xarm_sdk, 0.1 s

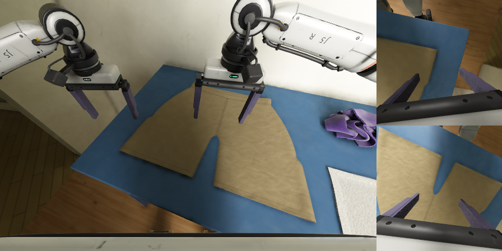R 444 -93 142, -1 5 -100, 11 99 5, 128. L 477 248 113, 0 0 -100, 1 100 0, 128. Base. Head 0 52. Camera 146 0 471, 62 0 -78, 0 -100 0
right.set_servo_cartesian([444.1, -93.4, 142.4, 177.2, -0.8, 173.6])
right.set_gripper_position(850)
left.set_servo_cartesian([477.3, 248.2, 113.1, 180.0, 0.0, 179.5])
left.set_gripper_position(850)
base.move(0.0, 0.0, 0.0)
head.move(0.0, 51.6)

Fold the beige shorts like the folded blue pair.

right.set_servo_cartesian([462.0, -92.1, 137.4, 173.9, -1.9, 165.7])
right.set_gripper_position(790)
left.set_servo_cartesian([474.3, 247.1, 109.1, 180.0, 0.0, 178.5])
left.set_gripper_position(790)
